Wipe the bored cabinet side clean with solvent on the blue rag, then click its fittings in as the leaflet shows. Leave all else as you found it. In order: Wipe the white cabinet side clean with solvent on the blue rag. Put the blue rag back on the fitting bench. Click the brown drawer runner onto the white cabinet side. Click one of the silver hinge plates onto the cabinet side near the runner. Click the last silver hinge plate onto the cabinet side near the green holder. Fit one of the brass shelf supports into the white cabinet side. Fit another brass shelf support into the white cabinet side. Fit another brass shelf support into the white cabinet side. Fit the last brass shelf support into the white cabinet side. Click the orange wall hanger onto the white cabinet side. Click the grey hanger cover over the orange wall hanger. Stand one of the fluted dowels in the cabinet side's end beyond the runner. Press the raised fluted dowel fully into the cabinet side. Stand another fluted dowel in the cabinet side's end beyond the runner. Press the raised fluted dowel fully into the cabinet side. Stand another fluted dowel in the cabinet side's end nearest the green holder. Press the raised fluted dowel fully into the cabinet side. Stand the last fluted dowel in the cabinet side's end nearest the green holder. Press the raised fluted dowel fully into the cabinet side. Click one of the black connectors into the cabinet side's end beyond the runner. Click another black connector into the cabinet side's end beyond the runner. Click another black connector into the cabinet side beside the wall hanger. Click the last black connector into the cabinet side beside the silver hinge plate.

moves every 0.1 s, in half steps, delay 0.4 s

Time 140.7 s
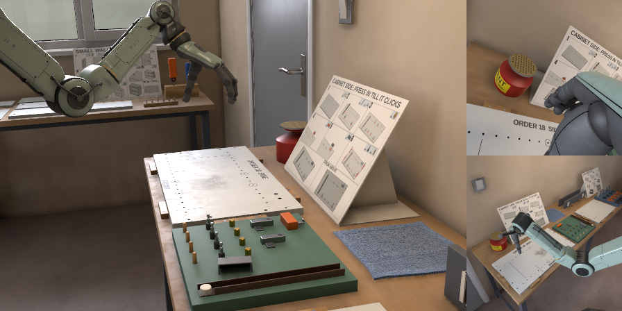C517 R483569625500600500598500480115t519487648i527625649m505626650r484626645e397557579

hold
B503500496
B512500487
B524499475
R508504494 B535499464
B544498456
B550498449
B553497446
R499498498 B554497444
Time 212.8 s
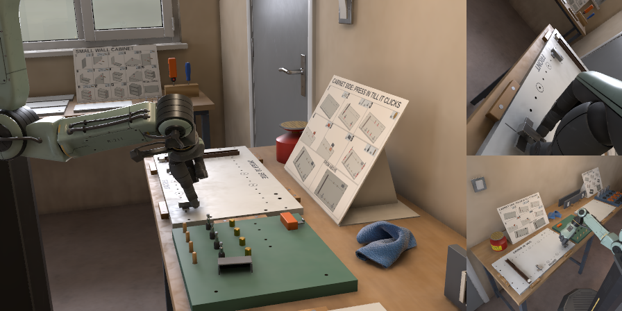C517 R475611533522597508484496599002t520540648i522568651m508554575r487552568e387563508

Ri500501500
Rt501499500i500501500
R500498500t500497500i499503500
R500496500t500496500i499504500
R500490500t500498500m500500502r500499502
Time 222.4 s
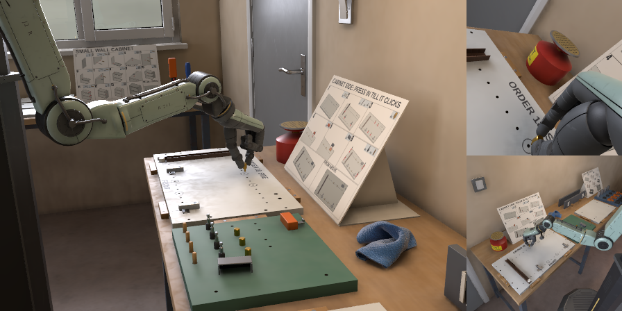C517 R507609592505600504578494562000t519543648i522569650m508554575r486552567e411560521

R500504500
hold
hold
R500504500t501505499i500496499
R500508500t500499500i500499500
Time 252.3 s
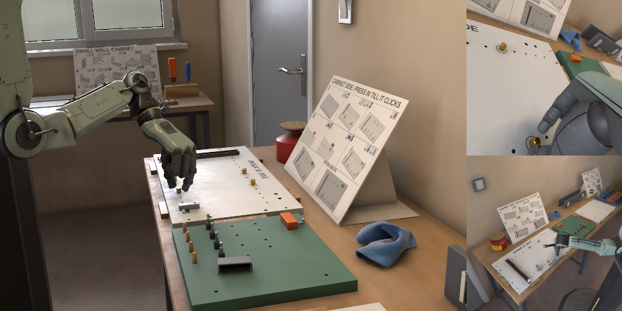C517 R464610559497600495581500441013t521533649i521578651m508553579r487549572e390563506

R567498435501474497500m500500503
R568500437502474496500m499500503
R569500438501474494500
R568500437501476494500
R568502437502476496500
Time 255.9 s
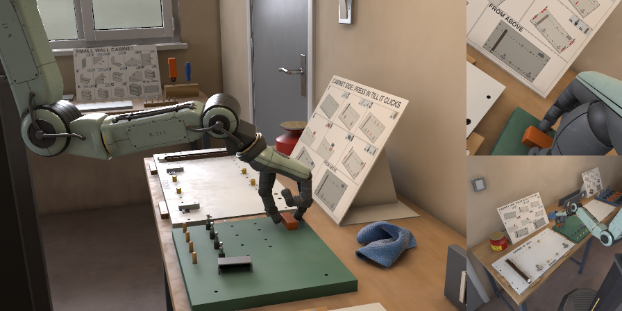C517 R527611504505600501598495517013t519533648i521578650m508552589r487548580e410561505

Rt500505499i501493498m500500499r500500499
Rt501513497i502487496m501500496r500500496
Rt502518495i503483494
Rm500500496r500500496
Ri503482494m500500496r500500497
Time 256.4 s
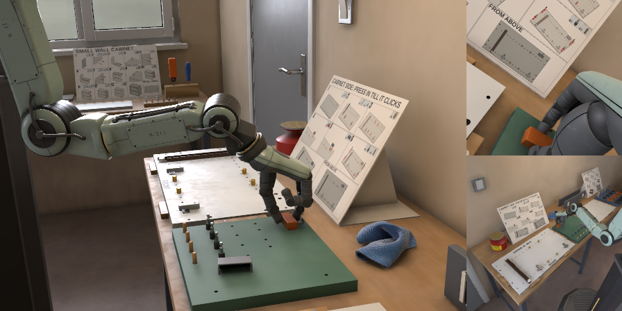C517 R527611504505600501598495517009t520535648i521574651m507552590r487548580e410561505

Rm500500496r500500497
Rm500500496r500501497
Rm500500496r500501497
hold
R500490500m500500497r500501497
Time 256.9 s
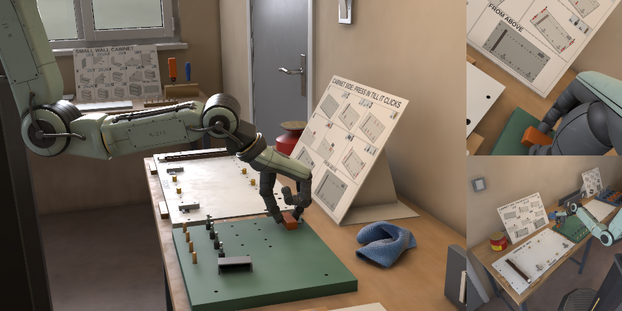C517 R527611504505600501598495517006t520537648i521572650m508552584r487548575e410561505

R500476500
R500456500m500501497r500501498
R501442504
R500440529t502517495r500502499
R499448556
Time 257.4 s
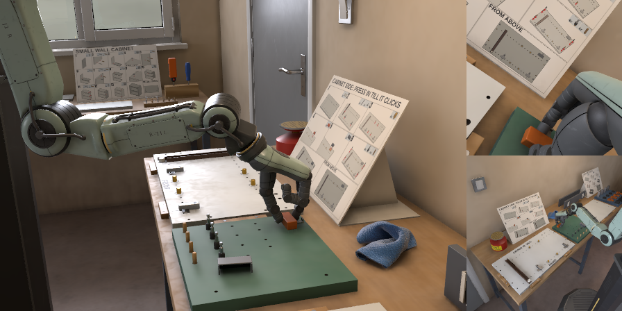C517 R527610504505600501598495517006t520537648i521572650m508553579r487549570e410561505

R499466578
R497486589
R497498592
R498500593
R498502593
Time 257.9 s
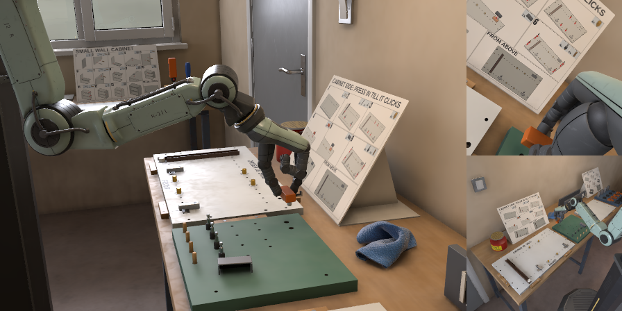C517 R527596510505600501598495517007t520537648i521572650m508554576r487552568e411561506

R497510589
R497532577
R497552560
R497556531
R498548508
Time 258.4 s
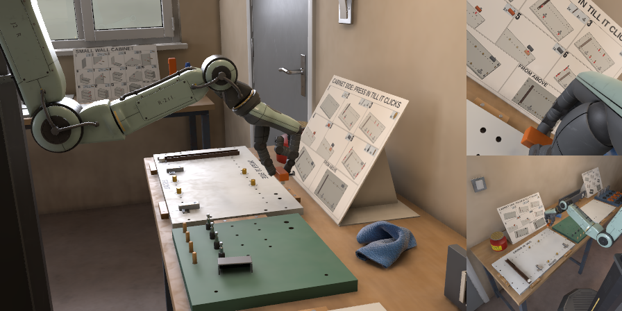C517 R526595536505600500599495516007t520537648i521572650m508554576r487552568e412560512

R499528498
hold
hold
hold
R502502499500502500500
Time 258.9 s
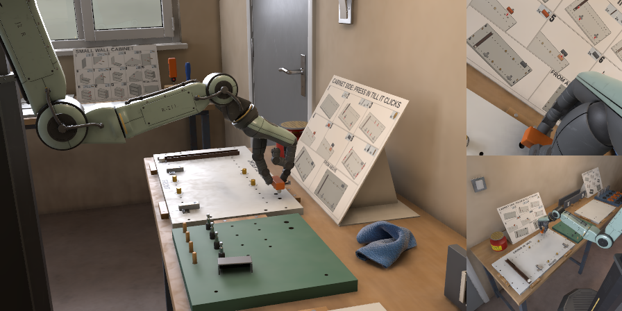C517 R525607549504600500599496517007t520537648i521572650m508554576r487552568e412560514

R503504501500504500500
R503506501
R500506500
R500506500
R500508500
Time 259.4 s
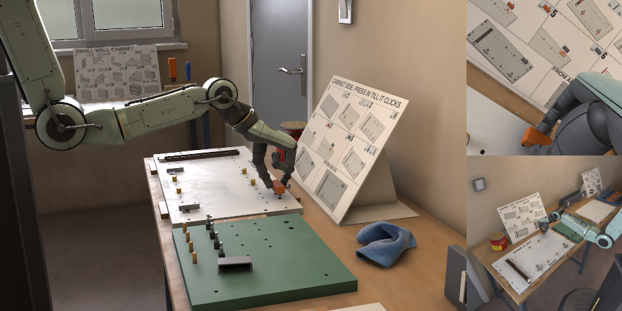C517 R525608549505600501599495516007t520537648i521572650m508554576r487552568e412560514

hold
hold
R500504500
R500506500
hold
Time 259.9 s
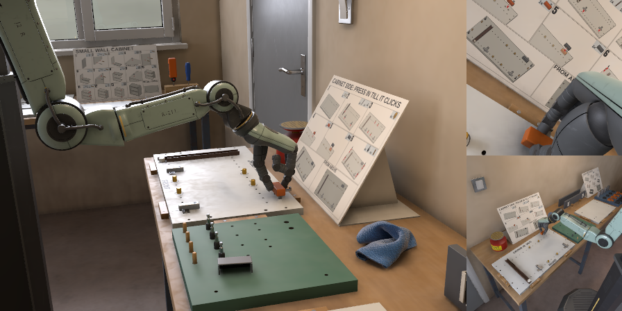C517 R526610549505600501599495515007t520537648i521572650m508554576r487552568e412560514

hold
R502500499
R500494500
R500490500
R500490500
hold
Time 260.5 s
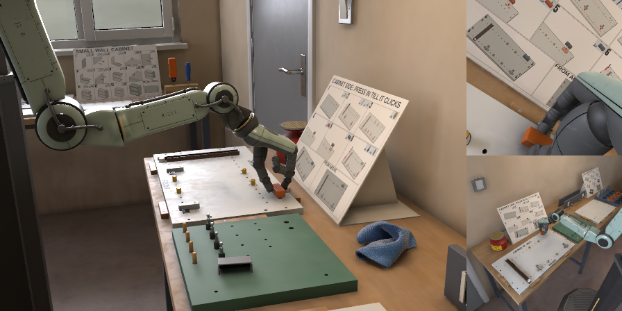C517 R526611549504600501599495515007t520537648i521572650m508554576r487552568e412560514

hold
hold
R499498498
R499496498
R500500500
R500506500
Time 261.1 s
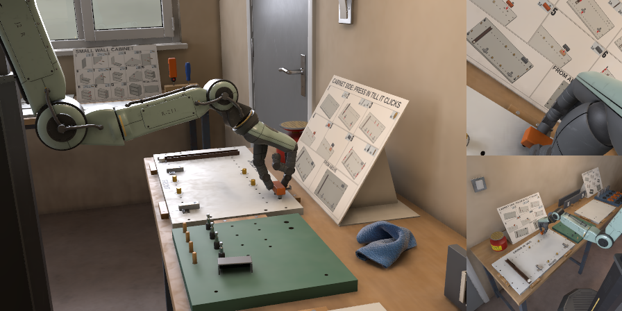C517 R526609549505600501599495515007t520537648i521572650m508554576r487552568e412560514

R500508500
R500506500
hold
hold
R500508500t503521494i503480493
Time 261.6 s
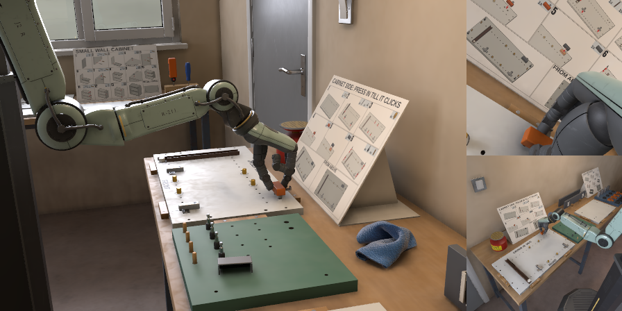C517 R526610549505600501599495515007t520537648i521572650m508554576r487552568e412560514

R497518499t505530489i505472488
R497522499t505531488i506471487
R496522498t505531488i506469487
R496530498
R494536499
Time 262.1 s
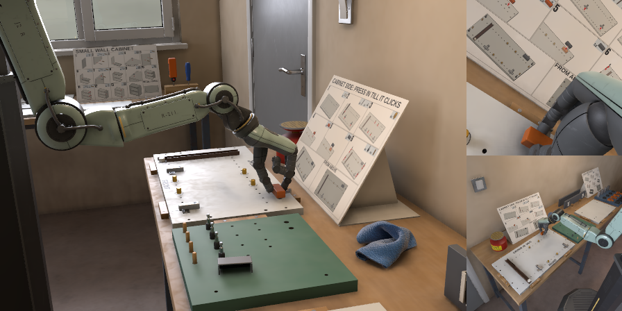C517 R526612549505600501599495515007t520537648i521572650m508554576r487552568e412560514

R494536499t503530489i506468486
R496532498
R499516498
R500498500
R500496500
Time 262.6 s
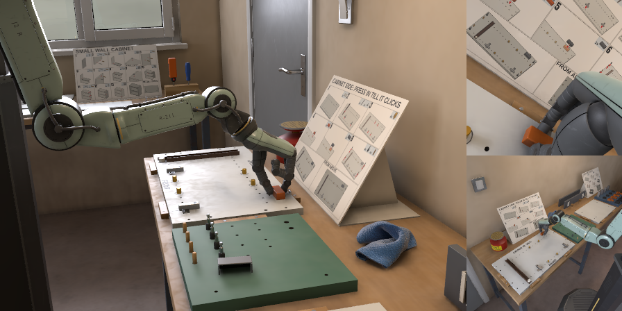C517 R525613549506600501599494515005t520538648i521572650m508554576r487552568e411560514

hold
hold
hold
R500496500t502523492i504475490
Rt500508498i501491498
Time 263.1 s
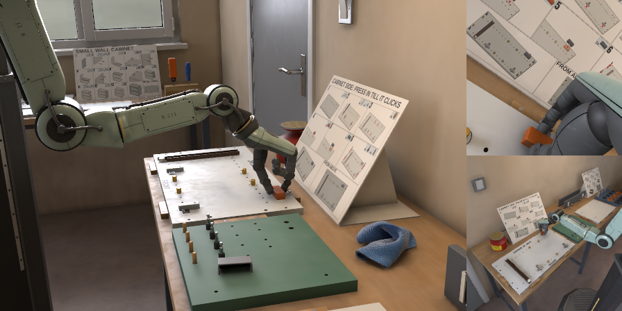C517 R525612549505600501599495515006t520537648i522572650m508554576r487552568e411561514

R500494500t500499500i501500500
Ri500501500
hold
R500492500t500500499i500500499
R499472498t500498500i500502500
